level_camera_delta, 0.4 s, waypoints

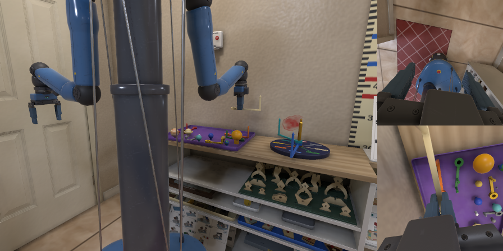R 297 154 1197, 4 100 7, -50 8 -86, 9. L -672 174 970, -3 100 2, 52 0 86, 94. Base. Camera 339, 0 21 98, 100 1 0

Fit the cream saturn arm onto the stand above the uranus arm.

R614501399495505500491 L500500500500500500500 B500500500
